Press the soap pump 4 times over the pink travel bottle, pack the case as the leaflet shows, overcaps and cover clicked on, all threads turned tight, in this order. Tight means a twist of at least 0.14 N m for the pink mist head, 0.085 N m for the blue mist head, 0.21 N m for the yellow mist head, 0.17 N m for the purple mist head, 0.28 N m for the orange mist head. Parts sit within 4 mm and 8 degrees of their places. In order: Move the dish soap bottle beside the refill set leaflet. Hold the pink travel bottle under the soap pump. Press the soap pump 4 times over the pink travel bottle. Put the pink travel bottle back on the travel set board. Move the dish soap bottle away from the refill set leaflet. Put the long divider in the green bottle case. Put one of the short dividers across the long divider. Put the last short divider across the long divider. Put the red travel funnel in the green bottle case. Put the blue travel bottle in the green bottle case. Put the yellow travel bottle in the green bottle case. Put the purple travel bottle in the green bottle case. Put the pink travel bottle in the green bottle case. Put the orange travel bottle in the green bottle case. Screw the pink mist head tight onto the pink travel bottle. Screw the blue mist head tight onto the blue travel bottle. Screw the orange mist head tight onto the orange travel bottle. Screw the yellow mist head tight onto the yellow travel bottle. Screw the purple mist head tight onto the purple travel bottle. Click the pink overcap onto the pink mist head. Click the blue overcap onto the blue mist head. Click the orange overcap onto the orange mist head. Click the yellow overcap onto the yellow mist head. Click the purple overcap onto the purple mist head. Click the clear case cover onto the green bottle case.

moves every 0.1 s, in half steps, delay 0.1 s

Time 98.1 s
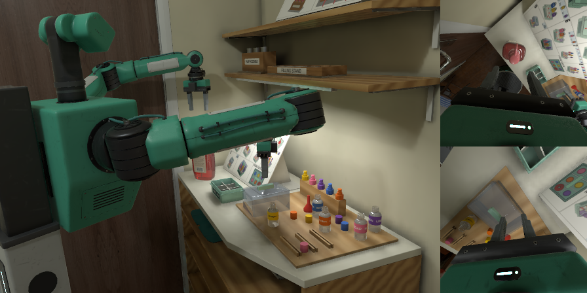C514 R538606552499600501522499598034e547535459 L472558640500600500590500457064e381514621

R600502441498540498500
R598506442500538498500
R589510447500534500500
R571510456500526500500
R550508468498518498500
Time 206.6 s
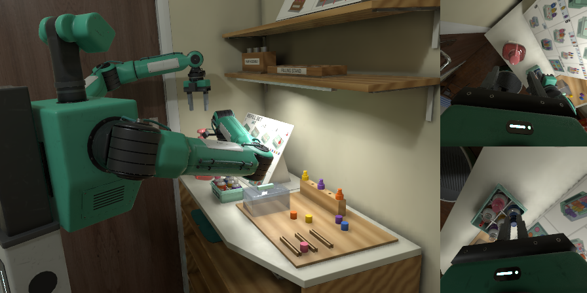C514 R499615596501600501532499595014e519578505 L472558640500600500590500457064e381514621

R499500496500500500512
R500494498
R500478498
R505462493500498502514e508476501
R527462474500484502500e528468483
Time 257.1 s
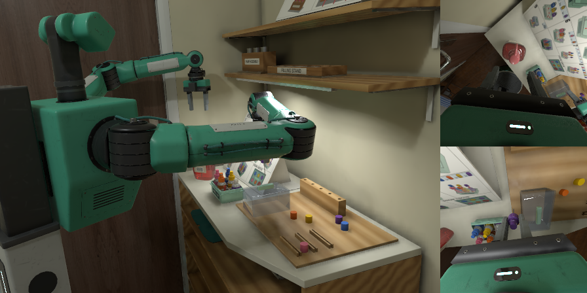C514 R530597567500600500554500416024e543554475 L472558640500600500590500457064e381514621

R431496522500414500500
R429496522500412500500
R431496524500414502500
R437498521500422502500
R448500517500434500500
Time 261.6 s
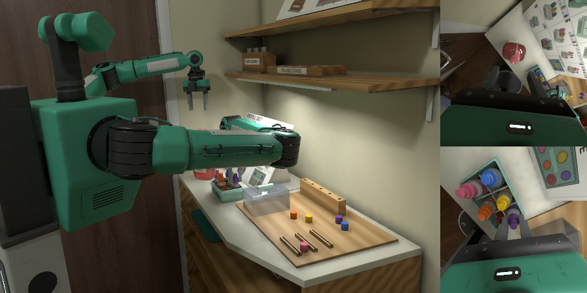C514 R506618575500600500600500503024e537563486 L472558640500600500590500457064e381514621

R500508498500548500500
R501510496500596498500
R501510496500612498500
R501510496500612500500
R501510496500614500500
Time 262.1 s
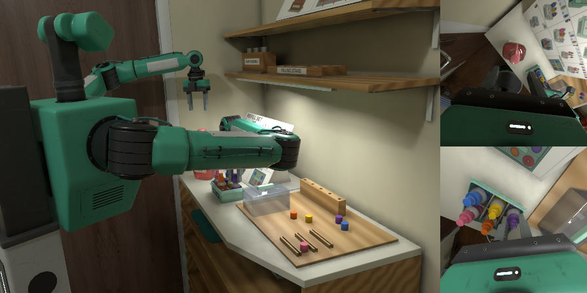C514 R506618575500600500573500432024e537566486 L472558640500600500590500457064e381514621

R501510496500614500500
R501510496500614500500
R501510496498614498500e491528503
R501510496498614498500
R501512496500614500500
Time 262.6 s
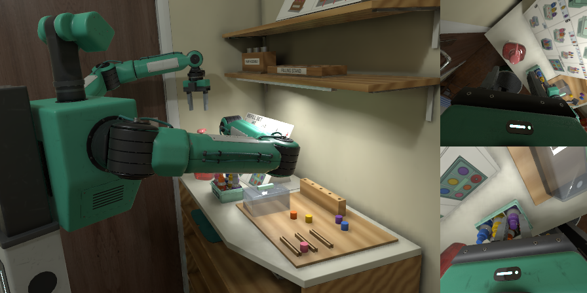C514 R506618575500600500475500403024e535571486 L472558640500600500590500457064e381514621

R501512496500614500500
R501510496500614500500
R501510496498614500500
R501512496498614500500
R501512496500614498500
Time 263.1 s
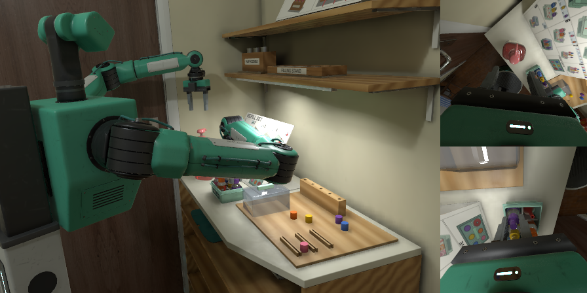C514 R507618575500600500403500476024e534575486 L472558640500600500590500457064e381514621

R499510496500612498500
R499510496500612500500e487534502
R501512496500614500500e489528502
R499512496498614500500e498504502
R499512496498614500500
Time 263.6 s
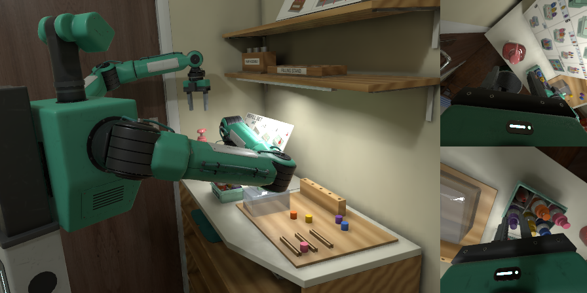C514 R507618575500600501432500574024e533579486 L472558640500600500590500457064e381514621

R499512496500614500500e496510501
R499512496500614500500e500500500
R499512496500614500500
R499512496500614500500
R498510498500614500500
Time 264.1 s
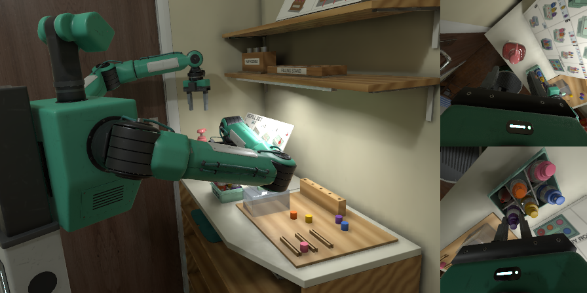C514 R507618574500600501533499594024e532581486 L472558640500600500590500457064e381514621

R498510498498606500510
R498504498500566500508
R500490500500516500500
R498474498500460500500
R498468498500418502500e520446504
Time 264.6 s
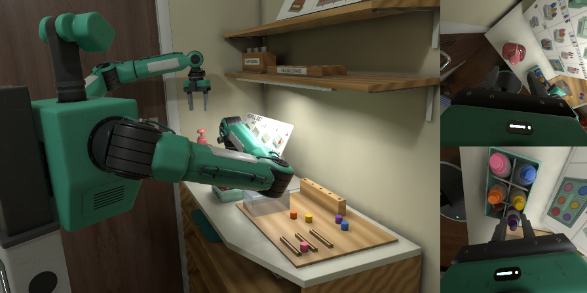C514 R506617575500600500565500576032e531583487 L472558640500600500590500457064e381514621

R500476498500400502500e520444500
R502490498500398502500
R498498498500398502500
R498498498502396500500
R500498498502396500500
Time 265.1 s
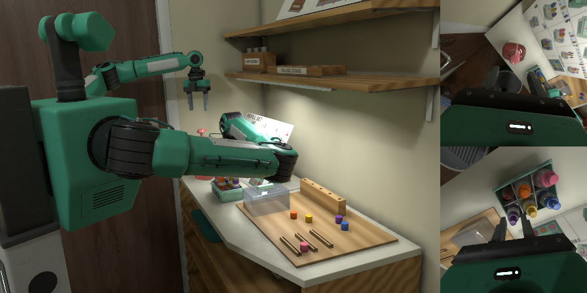C514 R506614575500600500473500596032e534573486 L472558640500600500590500457064e381514621

R501498496500398500500
R501498496500398500500
R498498498500398502500
R498498498500398502500
R500498498500396500500
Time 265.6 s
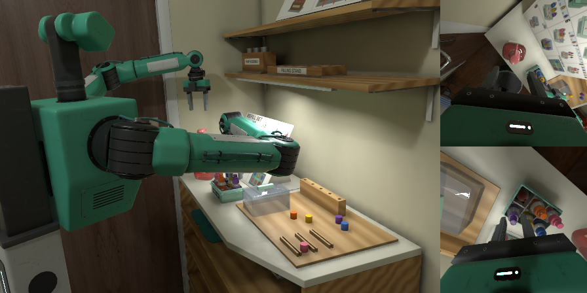C514 R506615575500600500405500531032e536568486 L472558640500600500590500457064e381514621

R500498498500396500500
R498498498500398502500
R500498498500398502500
R500498498500398502500
R498498498502398502500
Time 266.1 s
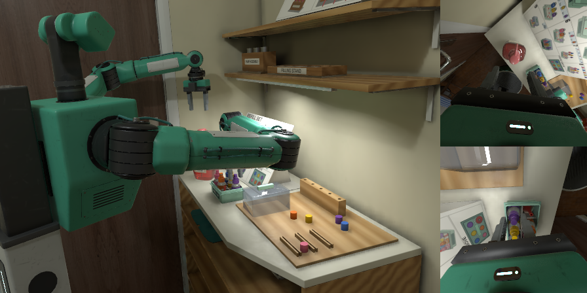C514 R507615575500600500422500438032e537564486 L472558640500600500590500457064e381514621

R498498498502404500468
R500498498500442500500
R500498498500480500500
hold
R498500498
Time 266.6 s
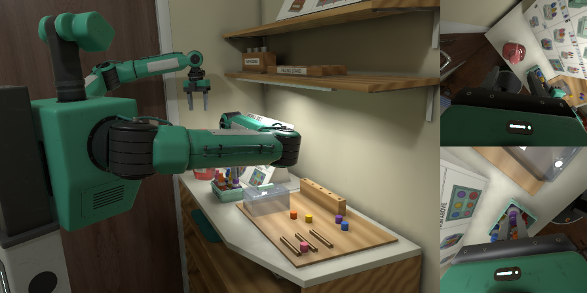C514 R507615575500600500458500409014e537563486 L472558640500600500590500457064e381514621

R499508496
R499518494
R501526494
R501532494
R501532494
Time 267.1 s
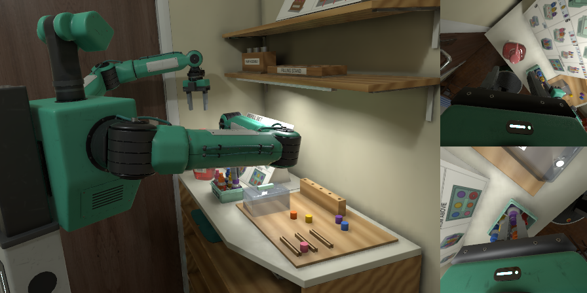C514 R506615575500600502457502410013e537563485 L472558639500600500590500457064e381514621

hold
hold
hold
R499540492
R499546492498508502500
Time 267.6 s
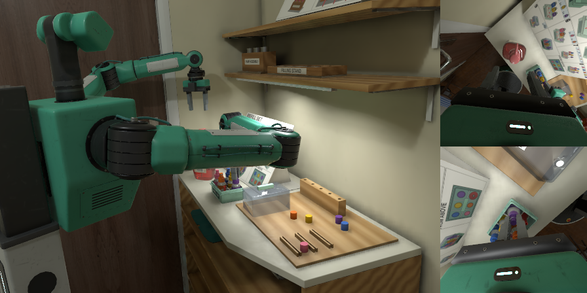C514 R506615574500600502457502410013e537563485 L472558640500600500590500457064e381514621

R499546492498544502500
R499546492496584501500
R499546492496600501500
R499546492496604501500
R499546492498604502500
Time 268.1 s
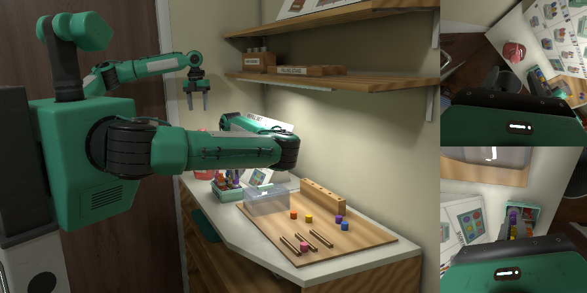C514 R506615574500600502409501459013e537566485 L472558640500600500590500457064e381514621

R499546492498604502500
R499546492498604502500
R499546492496606501500
R499546492496606501500e490542498
R499546492496604501500e488546498
